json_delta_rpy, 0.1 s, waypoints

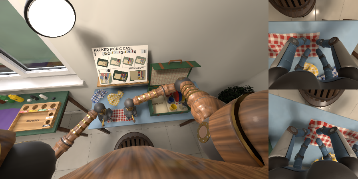R 394 -7 66, 0 0 -100, 53 85 0, 36, tips 0 -28 179, 28 0 179, 0 28 179, -27 0 179. L 393 229 55, 0 0 -100, -68 74 0, 35, tips 0 27 179, 28 0 179, 0 -28 179, -28 0 179. Base. Camera 104 -8 1005, 53 -7 -84, -13 -99 0

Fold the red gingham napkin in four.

{"right": {"position": {"x": 7.9, "y": -1.0, "z": 6.2}, "rotation": {"roll": -0.1, "pitch": 0.0, "yaw": 11.9}, "thumb": {"thumb_x": 0.0, "thumb_y": -0.3, "thumb_z": 0.0}, "index": {"index_x": 0.2, "index_y": 0.0, "index_z": 0.0}, "middle": {"middle_x": 0.0, "middle_y": 0.1, "middle_z": 0.0}, "ring": {"ring_x": 0.4, "ring_y": 0.0, "ring_z": 0.0}}, "left": {"position": {"x": 4.5, "y": 3.7, "z": 15.2}, "rotation": {"roll": -0.1, "pitch": 0.1, "yaw": -1.9}, "thumb": {"thumb_x": 0.0, "thumb_y": -0.7, "thumb_z": 0.0}, "index": {"index_x": -0.4, "index_y": 0.0, "index_z": 0.0}, "middle": {"middle_x": 0.0, "middle_y": 0.4, "middle_z": 0.0}, "ring": {"ring_x": 0.4, "ring_y": 0.0, "ring_z": 0.0}}, "base": {"forward": -0.3, "left": 0.3, "turn_left": 0.0}}
